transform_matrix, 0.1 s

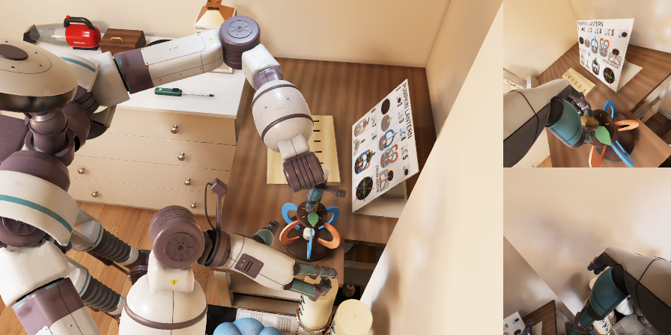R 635 -257 525, 53 53 -66, 69 -72 -2, 119, tips 21 -14 152, 30 130 154, 6 130 155. L 706 60 218, -5 -13 -99, -32 -94 14, 22, tips 21 -35 153, 34 -81 155, 9 -74 154. Base. Camera 574 -627 1253, -4 62 -79, 100 3 -3
right matrix: 0.489 0.692 0.531 0.635 0.446 -0.722 0.529 -0.257 0.749 -0.022 -0.662 0.525; gripper: 0.119; thumb: 0.021 -0.014 0.152; index: 0.030 0.130 0.154; middle: 0.006 0.130 0.155
left matrix: 0.947 -0.318 -0.050 0.706 -0.322 -0.937 -0.134 0.060 -0.004 0.143 -0.990 0.218; gripper: 0.022; thumb: 0.021 -0.035 0.153; index: 0.034 -0.081 0.155; middle: 0.009 -0.074 0.154
base: 0.000 0.000 0.000

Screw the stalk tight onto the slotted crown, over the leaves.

right matrix: 0.489 0.692 0.531 0.635 0.446 -0.722 0.530 -0.257 0.750 -0.022 -0.661 0.525
left matrix: 0.947 -0.317 -0.050 0.705 -0.321 -0.938 -0.129 0.061 -0.006 0.138 -0.990 0.218; gripper: 0.021; thumb: 0.021 -0.034 0.153; middle: 0.009 -0.069 0.154
